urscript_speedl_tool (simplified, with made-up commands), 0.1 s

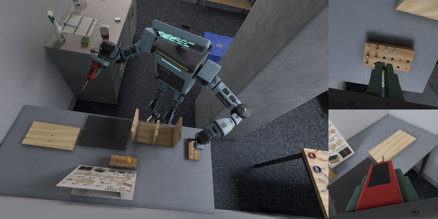R -363 899 744, -48 58 -66, -81 0 59, 42. L 399 1095 325, 1 100 -1, 13 1 99, 6. Base. Camera 2058, 13 87 48, 99 -15 0

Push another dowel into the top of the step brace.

right: speedl(in_tool([0.000, 0.000, 0.000, 0.00, 0.00, 0.00]), a=5)
right: rq_move(181)
left: speedl(in_tool([0.160, 0.025, -0.158, 0.00, 0.00, 0.00]), a=5)
left: rq_move(254)
set_base([0.000, 0.000, 0.00])
